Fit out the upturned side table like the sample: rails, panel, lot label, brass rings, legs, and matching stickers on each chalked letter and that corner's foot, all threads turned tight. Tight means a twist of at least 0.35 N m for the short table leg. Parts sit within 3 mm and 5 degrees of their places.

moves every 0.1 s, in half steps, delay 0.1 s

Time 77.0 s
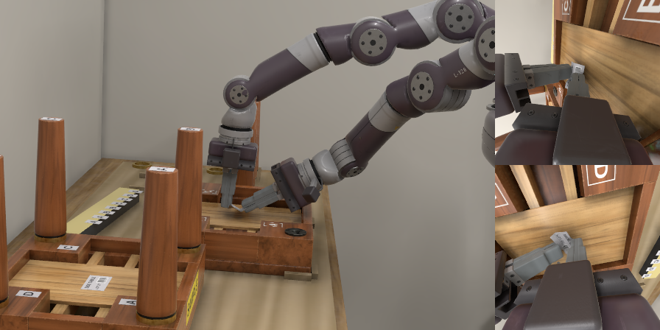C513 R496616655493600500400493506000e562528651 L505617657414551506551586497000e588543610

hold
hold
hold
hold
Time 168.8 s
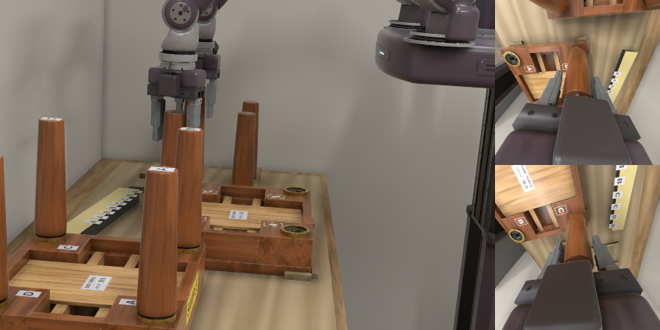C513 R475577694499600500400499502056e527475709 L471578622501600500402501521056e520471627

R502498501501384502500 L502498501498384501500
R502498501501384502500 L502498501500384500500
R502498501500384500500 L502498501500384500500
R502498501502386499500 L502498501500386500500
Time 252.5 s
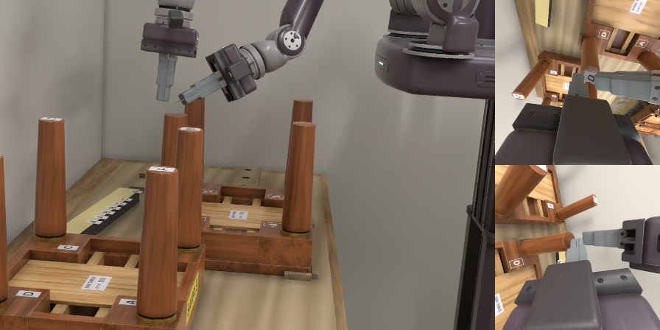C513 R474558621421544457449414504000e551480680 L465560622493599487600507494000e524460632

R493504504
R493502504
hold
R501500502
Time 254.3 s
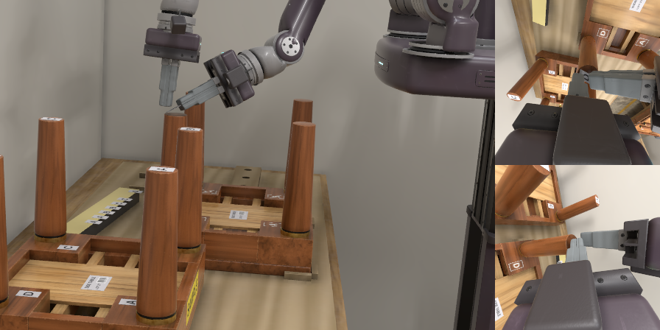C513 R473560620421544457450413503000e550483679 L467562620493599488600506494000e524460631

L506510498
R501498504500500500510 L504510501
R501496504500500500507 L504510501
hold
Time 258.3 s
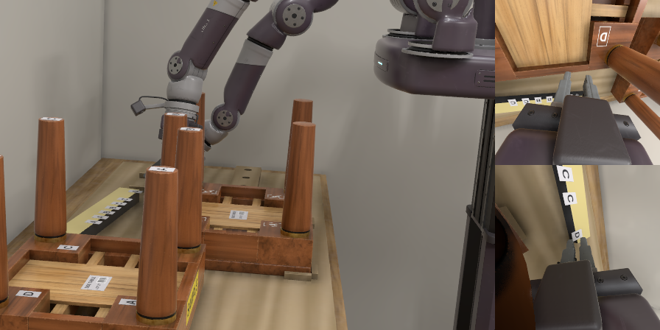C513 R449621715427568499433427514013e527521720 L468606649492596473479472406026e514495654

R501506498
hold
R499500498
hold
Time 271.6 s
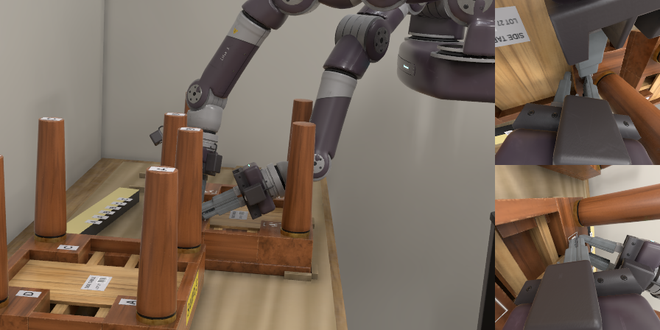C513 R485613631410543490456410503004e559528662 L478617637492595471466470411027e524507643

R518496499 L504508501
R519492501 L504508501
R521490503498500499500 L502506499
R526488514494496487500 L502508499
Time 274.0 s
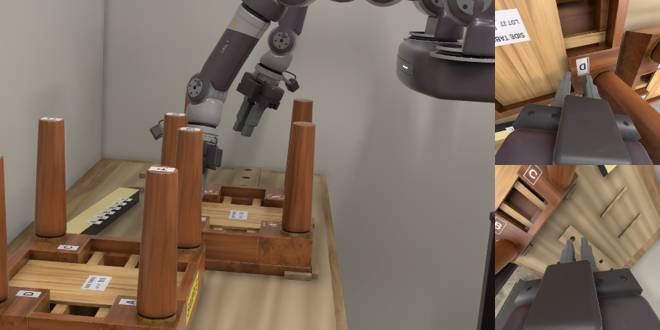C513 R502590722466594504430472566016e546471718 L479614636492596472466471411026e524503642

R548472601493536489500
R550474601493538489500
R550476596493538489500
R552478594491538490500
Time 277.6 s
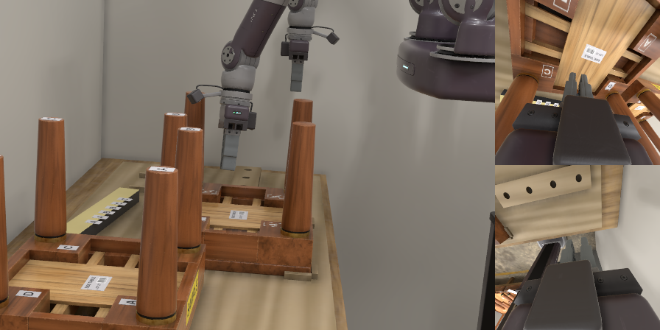C513 R535573788500600500506500600016e566461758 L497600671495598481518482403009e534487661

L547462585511464503500
L547464585513464503491
L547464585513464501500
L547462585513464501500
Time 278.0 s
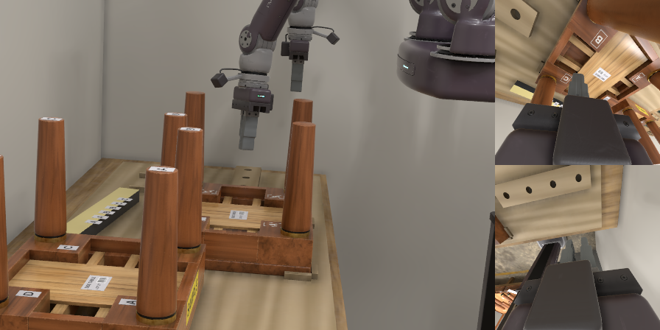C513 R536573788500600500506500600016e566461758 L506593690496599488543491410000e541481669

L547462585515464500500
L547462583515464500500
L549462582516464498500
L547462583516464498500
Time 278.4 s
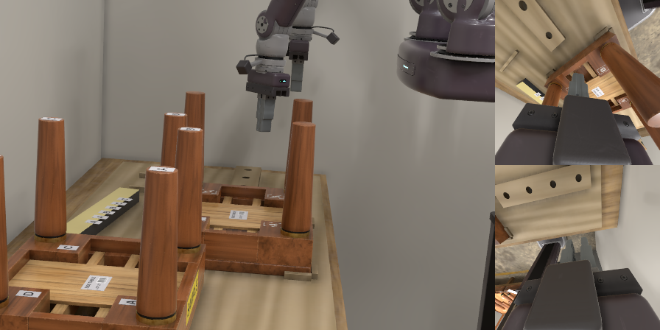C513 R536573788500600500506500600016e566461758 L515585707497600496564499424000e548476675

L547462583516466498500
L547462583518466499500
R501498498 L547462583518466497500
L548462580520466497500
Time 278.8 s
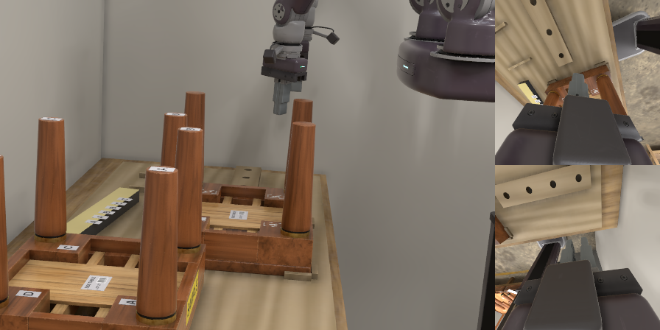C513 R536573788500600500506500600016e566461758 L525578725497600508581507442000e556472680

L546462581519466495500
L547460583519466495500
L547460583519468495500
L545458583519468495500
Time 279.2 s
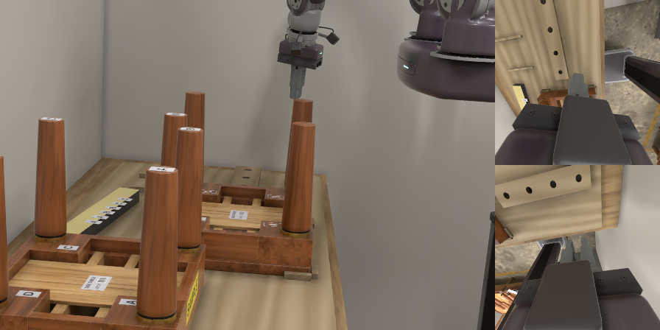C513 R535573788500600500506500600016e566461758 L534570742497598520593510465000e563470684

L545458585519468493500
L545458583518470491500
L537464569516476492500
L525476547511482493500
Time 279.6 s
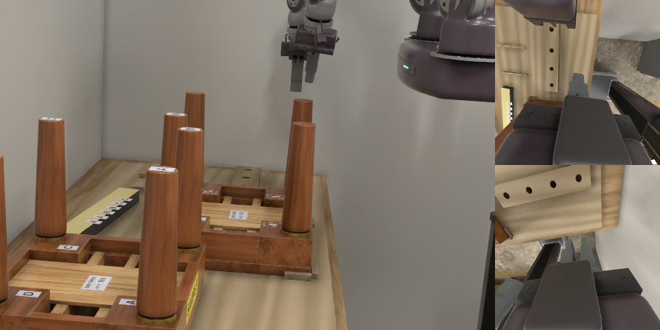C513 R535573788500600500506500600016e566461758 L543562760496595531599508488000e570470688

L512486522
hold
L503498497
hold
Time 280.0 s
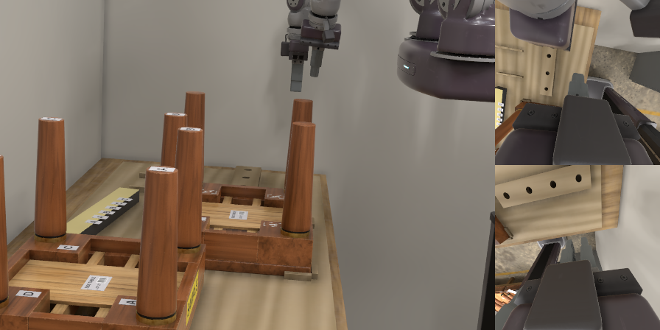C513 R535573788500600500506500600016e566461758 L545559765496594533600506494000e572471689

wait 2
L501498498 B500503500
B501511500
B504523500
B506535500
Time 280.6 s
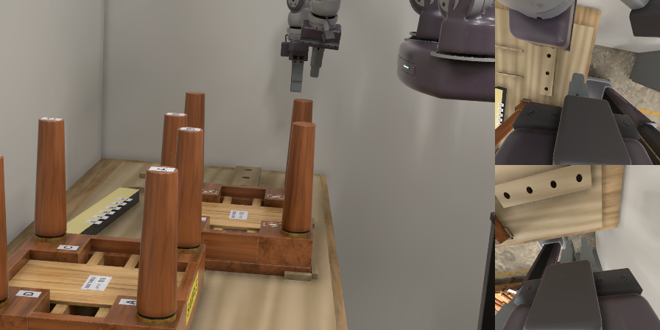C513 R535573788500600500506500600016e566461756 L545560764496594533600506494000e572471687

B507546500
B508555500
B510561499
B510566499
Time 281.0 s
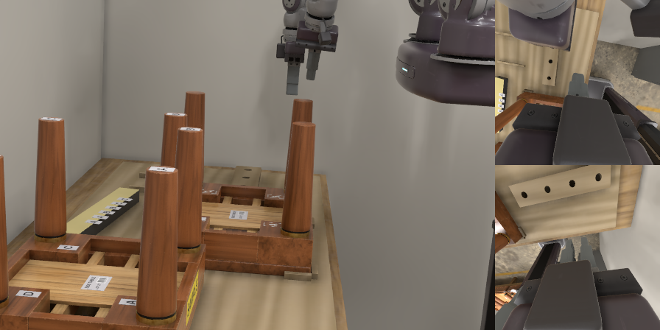C513 R531573769500600500506500600016e562460738 L541559745496594533600506494000e568470669

B510567499
B510566500
B510562500
B509557500
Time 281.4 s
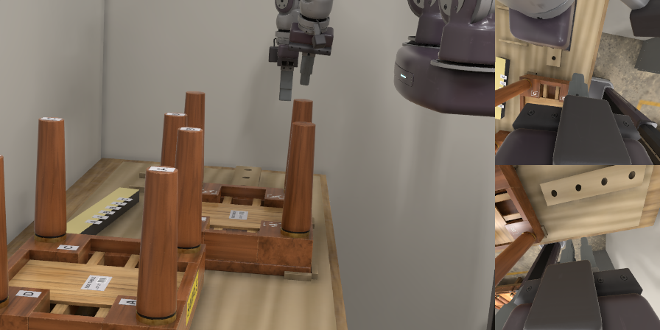C513 R526573742500600500506500600016e556461711 L536559718497594534600506493000e562471643

B508550499
B506540499
B504528500
B502516500
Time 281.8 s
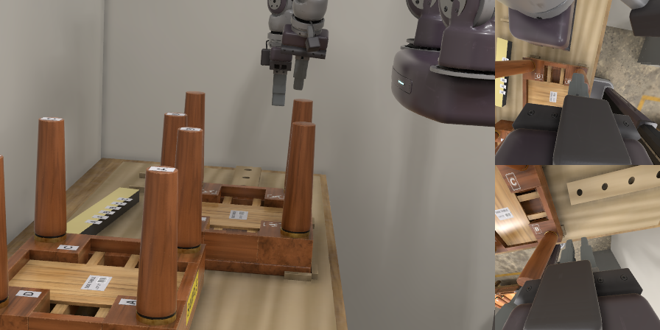C513 R521573720500600501506499600016e552461691 L531559697497594534600506493000e558471622

hold
hold
hold
hold
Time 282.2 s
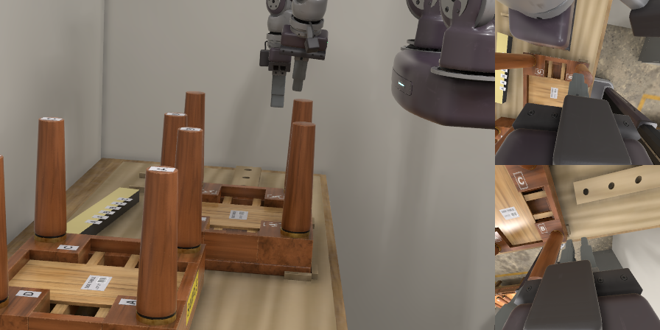C513 R521573717500600500506500600016e551461687 L531559693497594534600506493000e557471618

hold
hold
hold
hold
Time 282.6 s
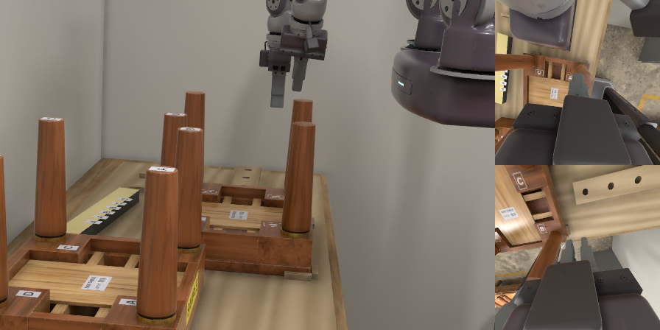C513 R521573717500600500506500600016e551461686 L531559693497594534600506493000e557471618

hold
R473516470500518508500 L516492459502500499500
R444534438502538516500 L527486416504500499500
R429542422503548520500 L533486392506500498500
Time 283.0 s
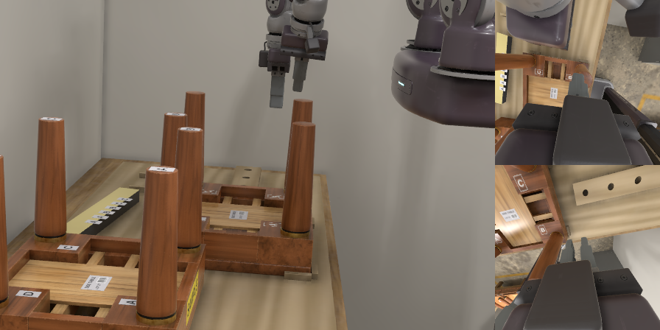C513 R519574716498600500511500599016e550461686 L532559691497594534600506493000e557468616

R429540422501548520500 L535494389
R429540426500548523500 L536498393501500502500
R430542430500546523500 L535500398499498504500
R430542430500546523500 L537500397497498503500
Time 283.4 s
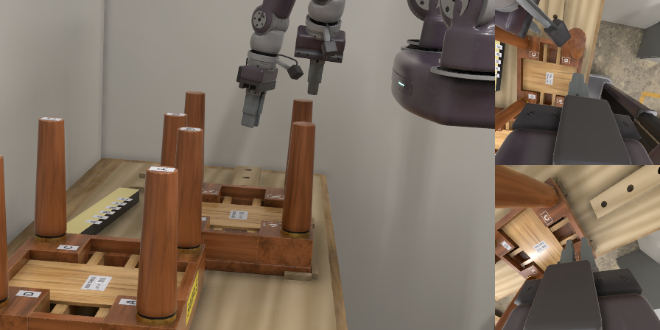C513 R504583700485599504543503590016e542467679 L538558670497593537600506493000e560453605

R429540428498546523500 L536500393494498502500
R427540428496548524500 L535500391
R422540432494548522500 L534500394496500499500
R417542437490546523500 L528500412
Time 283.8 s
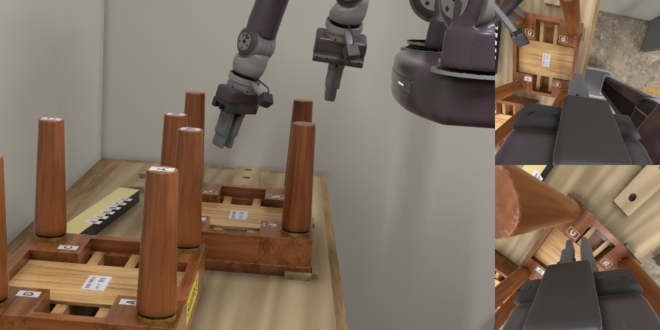C513 R489593686472596510569513571016e533475669 L545557650495593536600508494000e565446593

R411544447486546526500 L521502439497502497500
R407544461484544527500 L512502468
R402544474481544528500
R398544490479542528500
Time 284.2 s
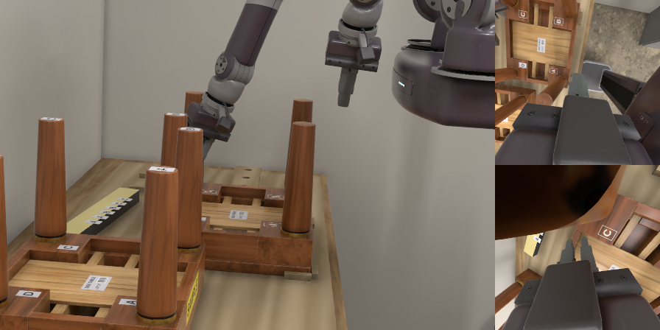C513 R471603675461591513585530543016e527490660 L549557636496594535600507493000e569444583

R399546500475542531500
R399548510473542532500
R409548514471542532500
R433540514475536529500
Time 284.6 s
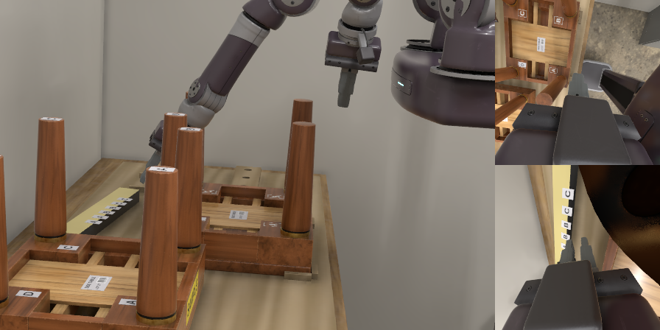C513 R450613675447584512585552510016e524511659 L549557636496594535600506493000e569444584

R459532509481528524500
R482520503490516515500
R496512499
R500506500
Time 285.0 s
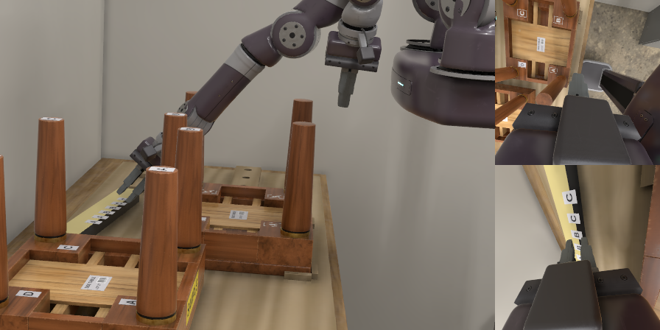C513 R440621677438577512576564485016e527529659 L549557636496594535600506493000e569444584

R500502500
R501502498
hold
hold
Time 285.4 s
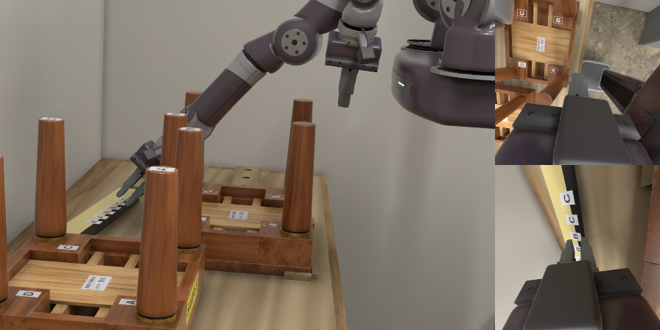C513 R440622677437576512575564485016e527531659 L549557636497594535600506493000e569444584

R502498499
hold
hold
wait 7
R496508501
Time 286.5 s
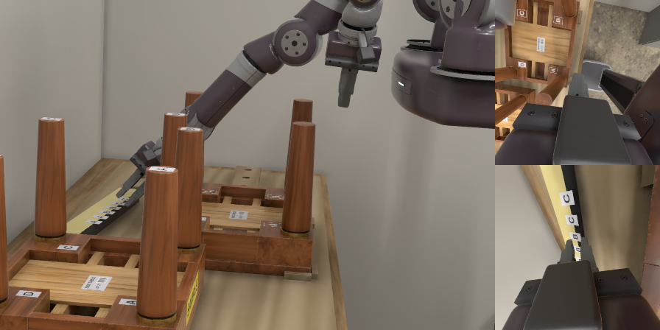C513 R440622677437576512575565485016e527532659 L549557636497594535600506493000e569444584

R490518503
R486522504500502500500
R486516502
R492510500
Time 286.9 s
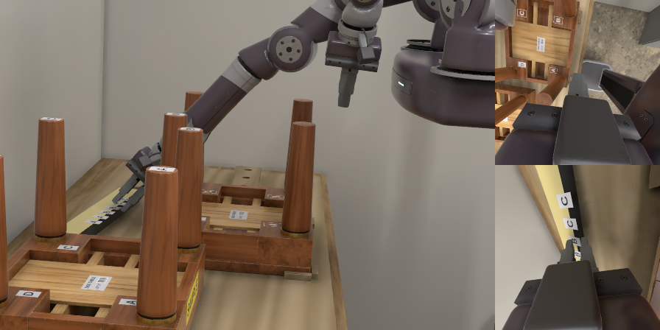C513 R437626678437577513575564484016e525535660 L549557636496594535600506493000e569444584

R496506499
R498498499
R498492499
R496484499
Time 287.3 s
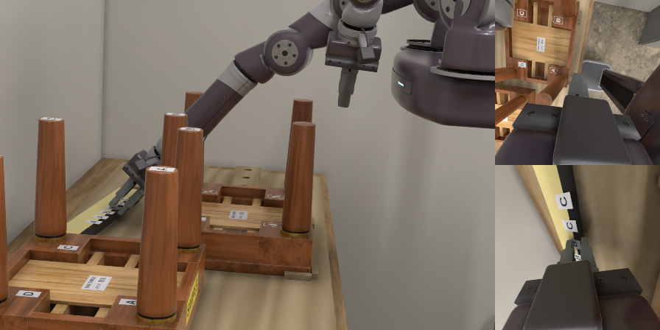C513 R436627678437576513575564484016e523537660 L549557636496594535600506493000e569444584

R498482501
R498480501
R498480499
R498484499
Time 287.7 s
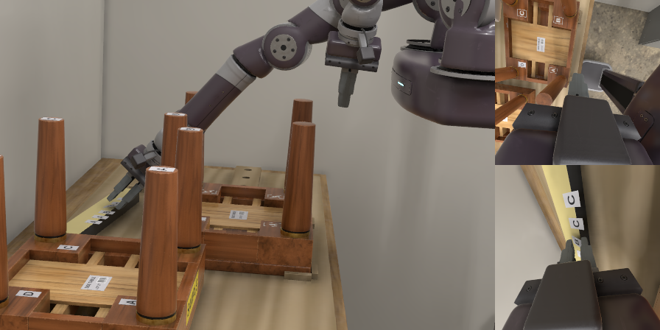C513 R435624679437576513575565484016e522534660 L549557636497594535600506493000e569444584

R498488499
hold
hold
hold
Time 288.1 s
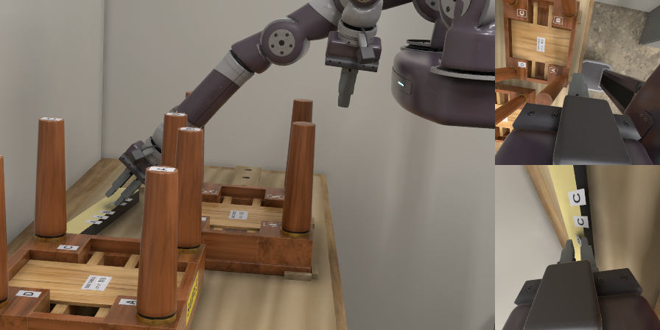C513 R434623679437576513575564484016e521532661 L549557636497594535600506493000e569444584

R504496499500500500484
hold
hold
hold
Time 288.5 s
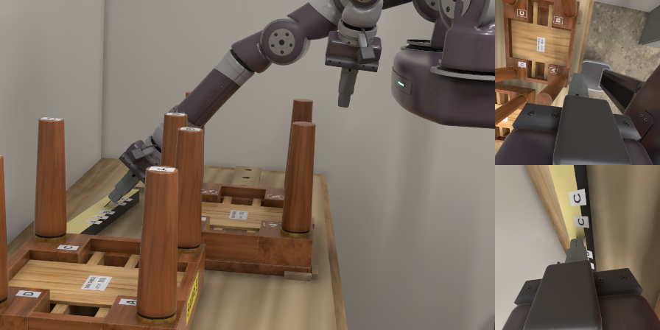C513 R434622679437576513575564484000e521532661 L549557636497594535600506493000e569444584

R503496497
R503492497
R501486498
R501476498
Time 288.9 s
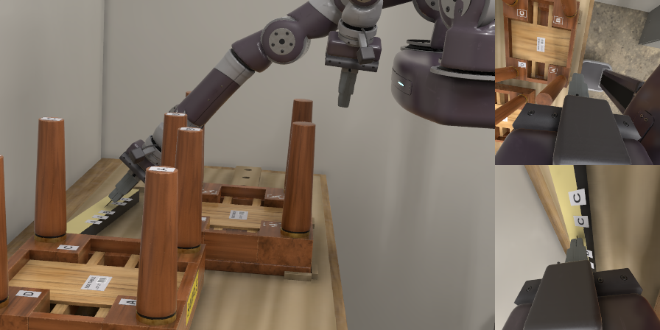C513 R434622679437577513575564484000e521531661 L549557636497594535600506493000e569444584

R506452500501500498500
R515418502505504495500
R524396506508506490500
R531388508510506489500
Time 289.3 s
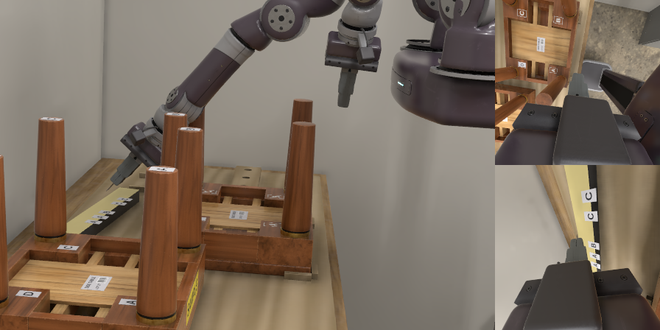C513 R435610679439578515576563484000e520520660 L549557636497594534600506493000e569444584

R536388511512504491500
R541392516513502493500
R546396519515502494500
R554398523518502497500
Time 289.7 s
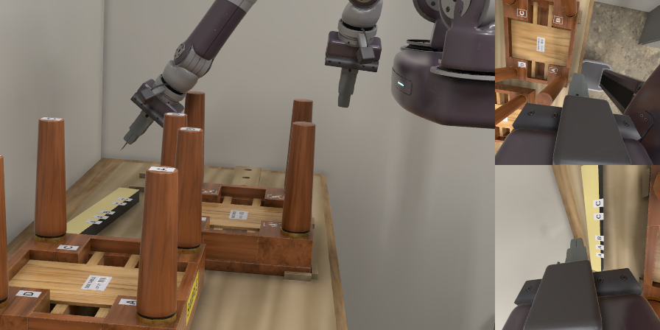C513 R442588682443579523579560487000e519493660 L549557636497594535600506493000e569444584

R561402527518500499500
R568408530518500499500
R575414532519500501500
R579422533519498503500
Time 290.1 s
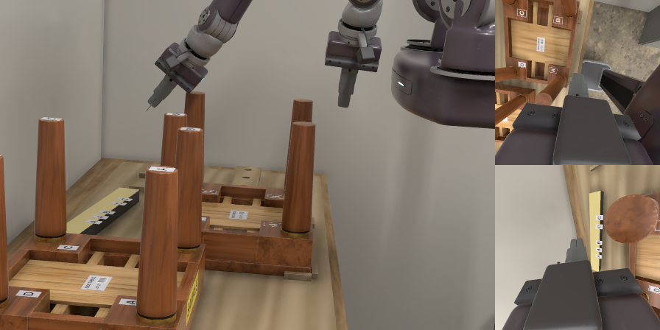C513 R455568688443575533579561495000e528472659 L549557636497594535600506493000e569444584

R585432533518496506500
R594442533516494506500
R599452531514494507500
R603462530512492507500
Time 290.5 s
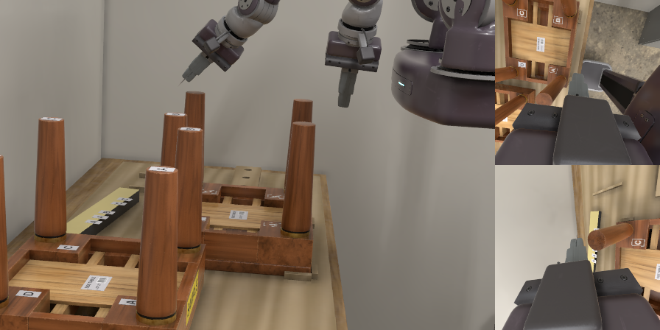C513 R472555695438568539576565506000e544460660 L549557636497594535600506493000e568444584

R606474526508492508500
R608486519505490509500e570478514
R610496510499490511500
R611504504494488510500
